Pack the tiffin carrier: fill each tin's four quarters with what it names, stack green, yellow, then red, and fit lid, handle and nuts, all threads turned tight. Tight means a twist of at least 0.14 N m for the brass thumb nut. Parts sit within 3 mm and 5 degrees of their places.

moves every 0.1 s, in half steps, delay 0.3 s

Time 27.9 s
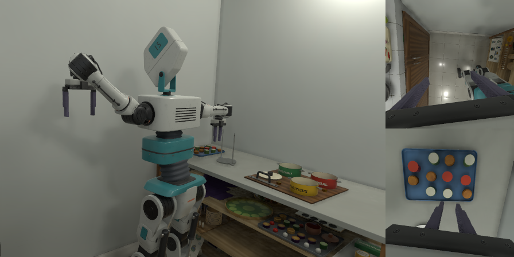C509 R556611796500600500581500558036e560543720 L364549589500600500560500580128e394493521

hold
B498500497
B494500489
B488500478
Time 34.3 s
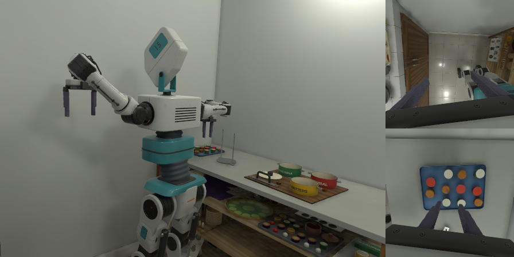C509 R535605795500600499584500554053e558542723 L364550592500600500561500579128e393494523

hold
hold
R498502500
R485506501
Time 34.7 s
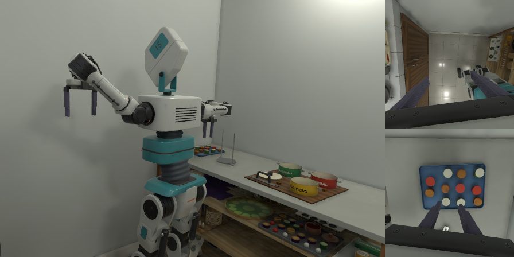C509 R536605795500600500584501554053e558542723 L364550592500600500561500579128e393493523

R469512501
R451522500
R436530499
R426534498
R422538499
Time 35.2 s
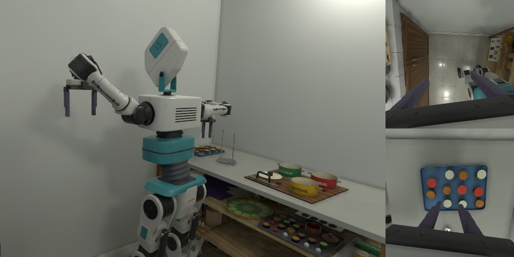C509 R533606795500600500584501554053e557541724 L364550592500600500561500579128e393493523

R430540501
R442542500
R465536500
R484526500
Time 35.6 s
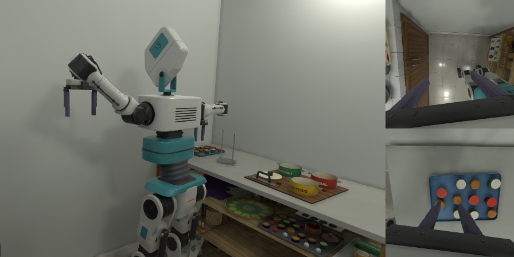C509 R517614795500600500584500554053e551541728 L364550592500600500561500579128e393493523

R494514499
R498504500
hold
hold
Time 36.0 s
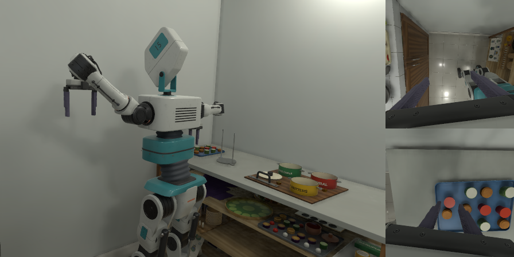C509 R508622795500600500584500554053e547542731 L364550592500600500561500579128e393493523

hold
R502512500500502500500
R502526500
R502534500
R500536500
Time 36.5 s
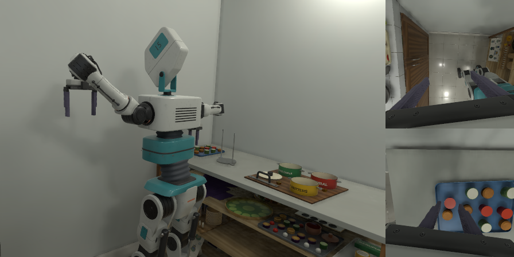C509 R508622795500600500584500554053e547542731 L364550592500600500561500579128e393493523

R500532500
R500524500
R502512500
hold
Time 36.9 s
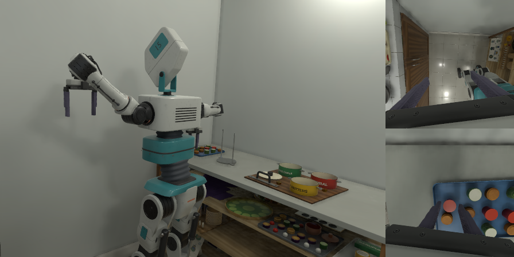C509 R508630795500600499585501553053e545543732 L364550592500600500561500579128e393493523

hold
R500500500500500500483
hold
hold
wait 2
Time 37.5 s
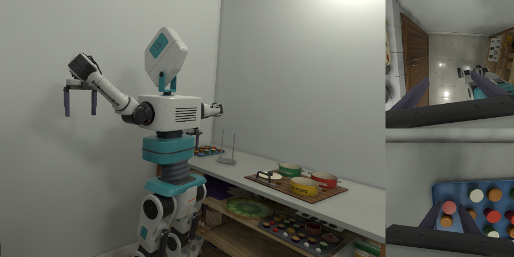C509 R509632795500600500585500553053e545544732 L364550592500600500561500579128e393493523

hold
R498498500
R498488500
R500478500
R502464500
R506452499
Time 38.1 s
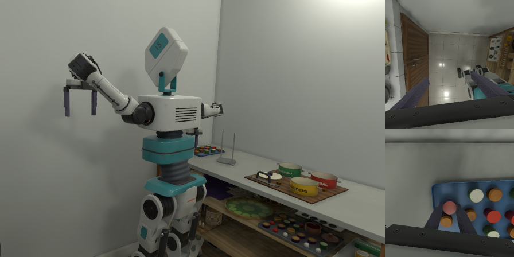C509 R508632795500600500585500553038e545544732 L364550592500600500561500579128e393493523

R529446499
R560448500
R582460502
R593476500500498500500
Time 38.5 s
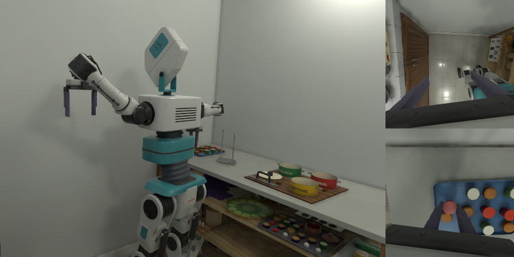C509 R509624795500600500585500553038e547543731 L364550592500600500561500579128e393493523

R597486501
R597488501
R597488501500498498500
R597488499e521506482 Le500500500
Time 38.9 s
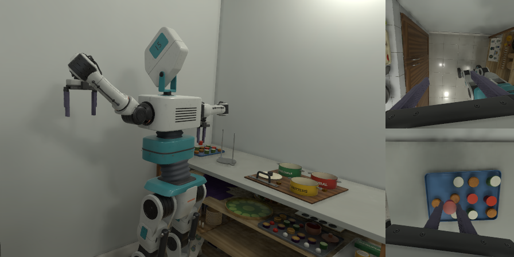C509 R526616795499600500584501554038e555541725 L364550592500600500561500579128e393493523

R591490500
R580490501
R562492501
R539496501
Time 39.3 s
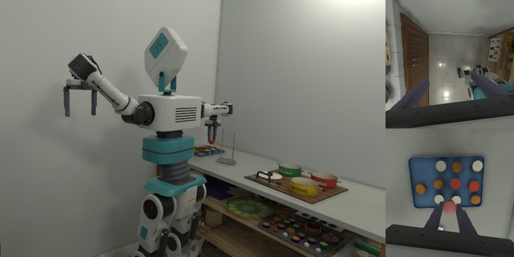C509 R547613795500600500584500555038e561542721 L364550592500600500561500579128e393493523

R518498500
hold
hold
hold
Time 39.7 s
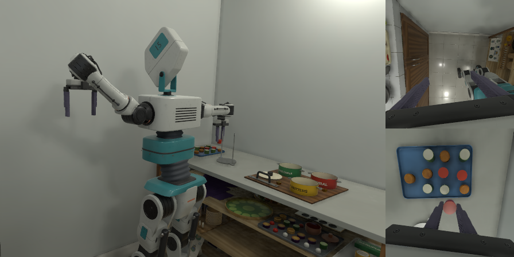C509 R561611795500600500584500555038e562542720 L364550592500600500561500579128e393493523

B499500499
B496500494
B490500484
B483500471
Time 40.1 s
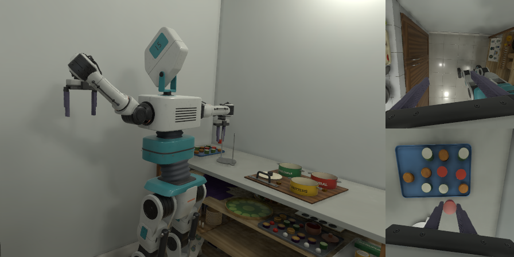C509 R562611795500600500584500555038e562542719 L364550592500600500561500579128e393493523

R505500497 B476501460
R505500497 L502498500 B471502450
B466502442
R502500499 B461502435
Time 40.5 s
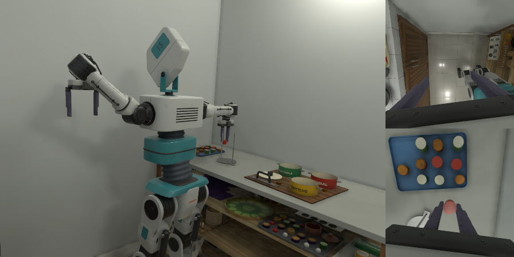C509 R574611788500600500586500551038e571542713 L366550595500600500565500576128e392493525

L502500500 B458502429
B457503426
R500498498 B456503425
B456503425
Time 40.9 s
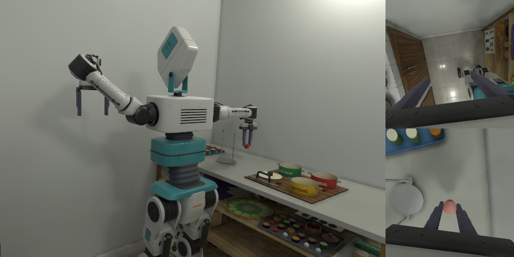C509 R615611759500600500594500535038e599542685 L377550606500600500578500563128e390493532

B457503427
B460503432
B464503439
B468502446
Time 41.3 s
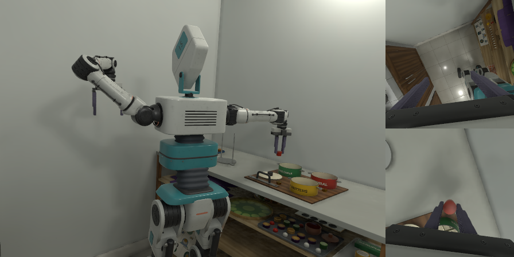C509 R661611709500600500599500512038e628542642 L393550616500600500590500543128e389493542

R497500503 B474501455
L500500500 B480500465
R499500504 B486500476
L498502501 B493500488
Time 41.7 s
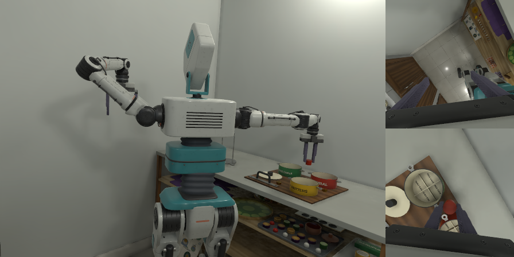C509 R689611661500600500600500492038e643542601 L408550621500600500597500525128e389493550

R497498503 L496502499
hold
L500500502
hold
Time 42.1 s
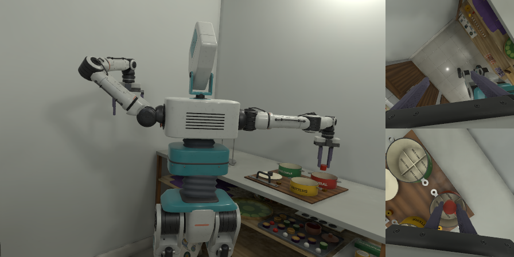C509 R698611640500600500599500485038e647542584 L415550622500600500598500517128e390493553

hold
hold
R500502500
R500516500
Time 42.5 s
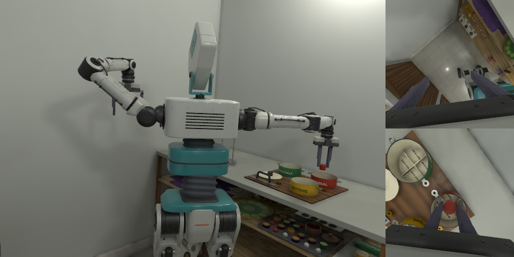C509 R697611641500600500599500485038e647542585 L415550623500600500598500518128e390493553

R500530500
R500544502
R500552502500498500500
R500554502
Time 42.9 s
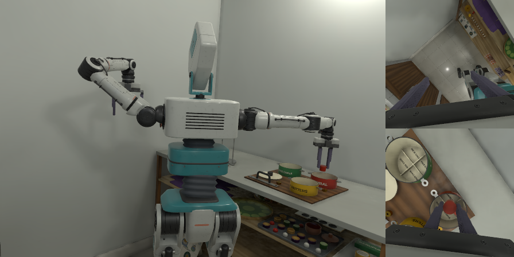C509 R697614641500600500599500485038e647542585 L415550623500600500598500518128e390493553

R500552500
R500540498
R500526500500500500506
R500512500
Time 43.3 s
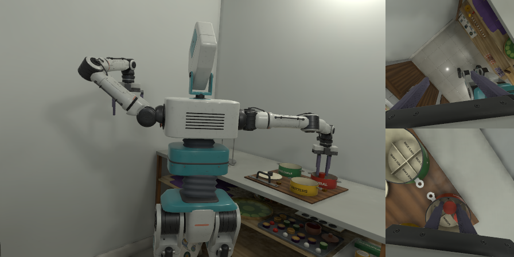C509 R697625642500600500599500486038e647542587 L415550623500600500598500518128e390493552

hold
R500500500
hold
hold
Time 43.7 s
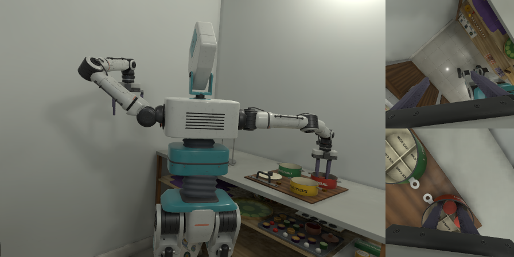C509 R697630641500600500599500485044e647542589 L415550623500600500598500518128e390493552

hold
hold
R498500501
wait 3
R502484500
R502466500
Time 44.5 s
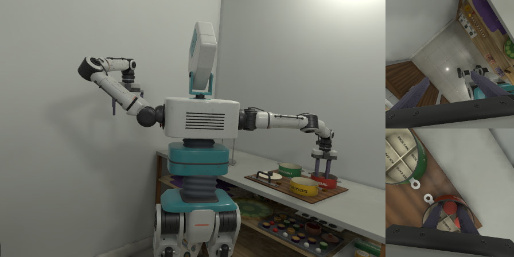C509 R697630642500600500599500485044e647542589 L415550623500600500598500518128e390493552

R500446500
R494434501500500500506
R468446513500494500500
R445466524500488500509
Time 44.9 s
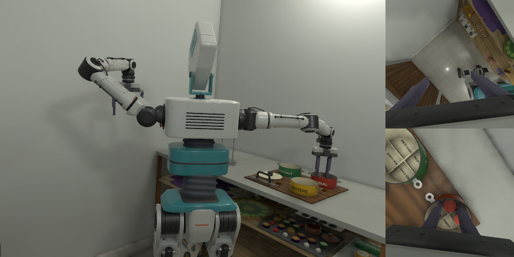C509 R697625642500600500599500486044e647542588 L415550623500600500598500518128e390493552

R445484524500488502500e500504484
R459498517500492502500e500506492
R479502509
hold
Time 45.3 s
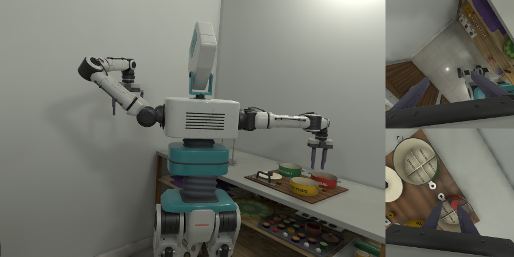C509 R689614645500600500600500491050e647541583 L415550623500600500598500518128e390493553

hold
hold
hold
hold
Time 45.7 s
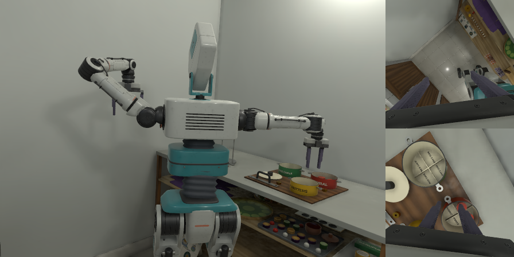C509 R685615647500600500600500493053e647542581 L415550623500600500598500518128e390494553

B502500503
B509500511
B519500523
R499500506500498500500 B528501534
R496500507 L497502503 B536502545
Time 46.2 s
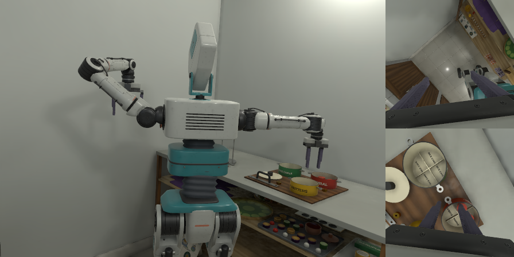C509 R685615648500600500600500494053e647542582 L414549622500600500598500518128e390494552

R497500503 B544502554
B550502562
R499502504 B555503568
L498502500 B558504572
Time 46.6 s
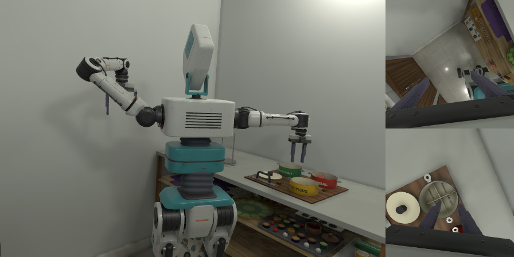C509 R669615681499600501600501507053e641542607 L404549623500600500596500530128e388494551

B560505575
B561505576
B560504574
B557504570
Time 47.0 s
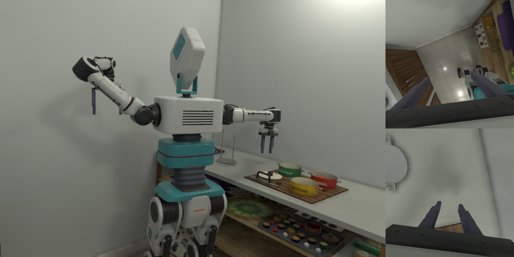C509 R632615736499600500596501528053e622542656 L385550623500600500587500549128e386494549

B552503566
B547503559
B540502551
R502498499 L502498500 B532501541
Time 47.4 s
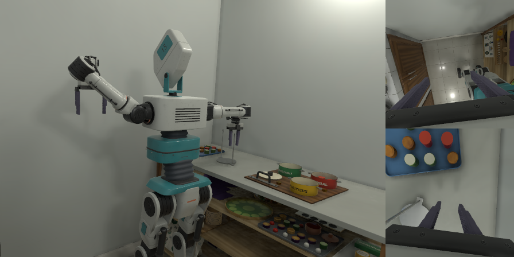C509 R580615784500600500587501549053e588542704 L365550618500600500574500568128e383494545

B524501530
R505500497 B515501518
B506500507
R505500497 L502500500
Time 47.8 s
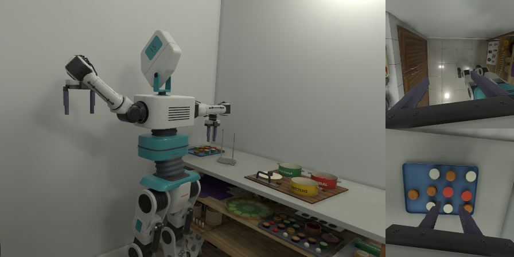C509 R542615808500600500579500561053e558542732 L354550612500600500563500578128e382494543

hold
hold
hold
R500520500
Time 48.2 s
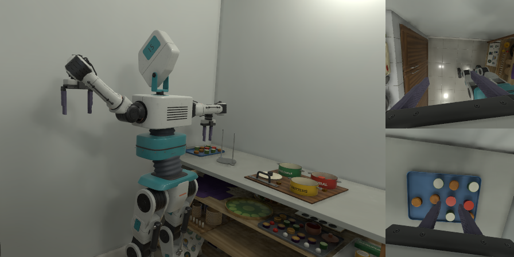C509 R537615810500600500578500563053e552542737 L352550611500600500561500579128e381494542

R504542501
R503558503500502500500
R501566502
R501556502
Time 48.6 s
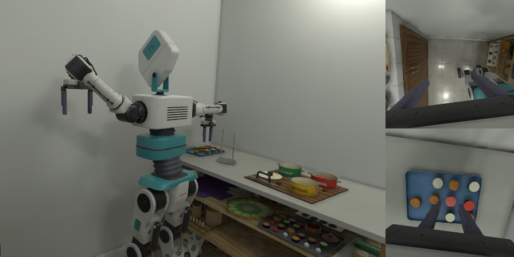C509 R537618810500600500578500563053e552542737 L352550611500600500561500579128e381494542

R502540500
R500520500
hold
hold
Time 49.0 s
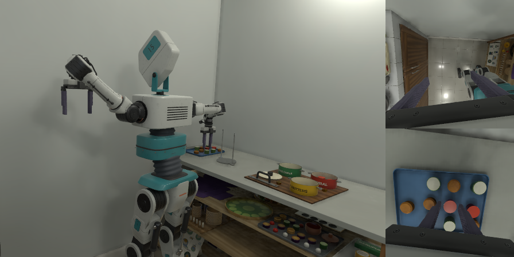C509 R537631811500600500578500562053e550542739 L352550611500600500561500579128e381494542

R500500500500500500483
R500500500
hold
hold
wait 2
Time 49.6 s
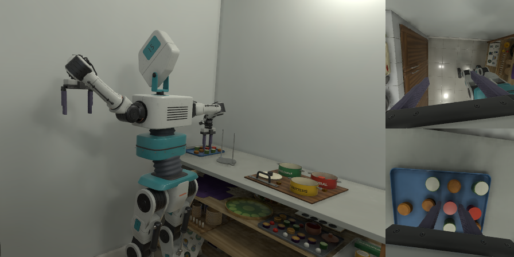C509 R537632811500600500578500562053e549542740 L352550611500600500561500579128e381494542

R500498500
R500488500
R500478500
R500464500
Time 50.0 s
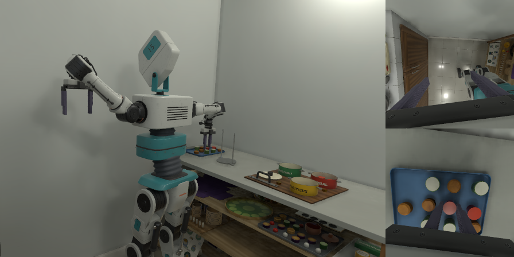C509 R537632811500600500578500562038e549542740 L352550611500600500561500579128e381494543

R504452499
R528442496
R551438492499498498500
R569448488e522502479
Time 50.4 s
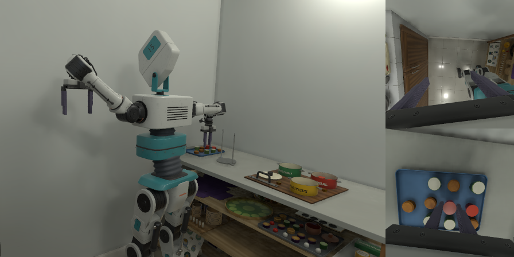C509 R537626811500600500578500562038e550542739 L352550611500600500561500579128e381494543

R571462489500498500500e517504480
R558478492500496500500e512502486
R538486495
R517494498
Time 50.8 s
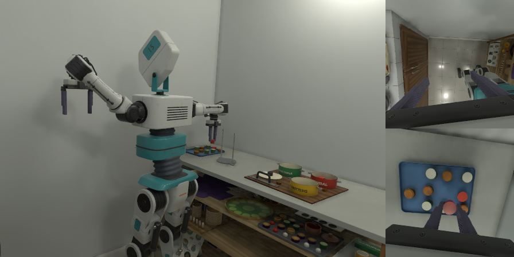C509 R549614809500600500578500563038e554541734 L352550611500600500561500579128e381494543

hold
R500500500
R500500500
hold
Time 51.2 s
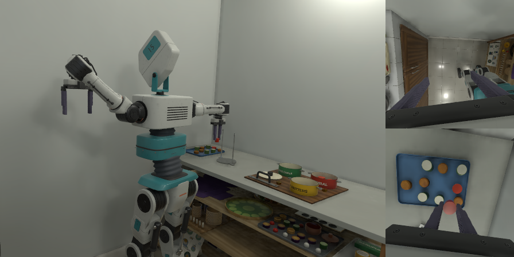C509 R556611808500600500577500564038e556541732 L352550611500600500561500579128e381494543

hold
R500500500
R502500499
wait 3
B498500497
B494500490
B488500480
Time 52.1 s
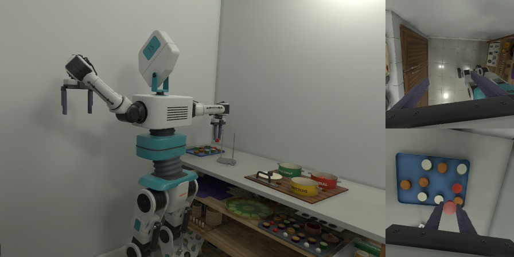C509 R557611808500600500577500564038e556541732 L352550611500600500561500579128e381494543

L502498500 B482501469
R505500497 B476501458
B470501449
R502500499 L502500500 B466501442
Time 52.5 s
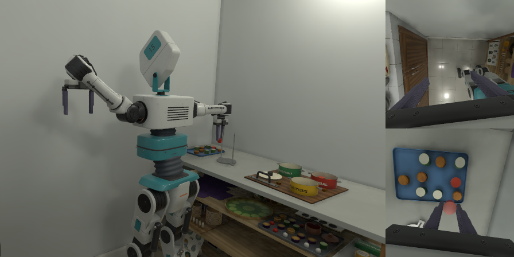C509 R564611803501600500579500562038e562541728 L354550613500600500564500577128e381494544

R502500499 B462502436
B460503430
B457503426
B456503424
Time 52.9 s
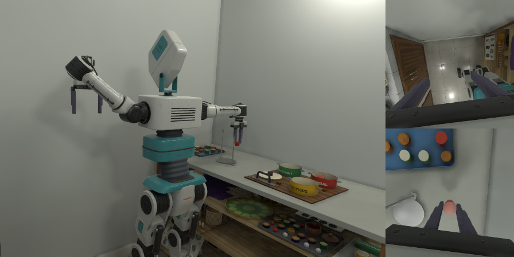C509 R600611778500600500587500549038e585541704 L363550623500600500575500567128e379494550

B455503423
B456504424
B457503426
B460503430
